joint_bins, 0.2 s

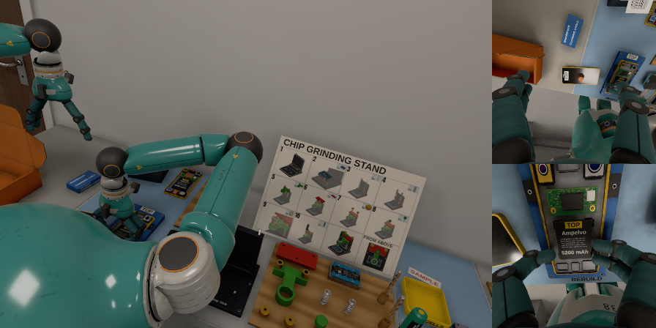R joints 128 41 -82 127 -83 80 34, 321 8 26, 0 0 -100, -18 -98 0, 49, tips 0 -34 130, 12 33 132, -12 33 131. L joints 153 81 -91 108 -57 100 -30, 436 213 242, 0 0 -100, 0 -100 0, 126, tips 0 75 145, 12 -74 147, -12 -74 147. Torso joints 342. Base. Camera -237 -314 687, 84 4 -54, 14 -98 16

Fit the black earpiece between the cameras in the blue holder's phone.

133 133 131 126 137 130 122 98 128 130 128 128 126 128 128 126 128 127 128 127 129 127 127 128 255 128 128 128 128 128 128 128 128 128 130 128 128 128
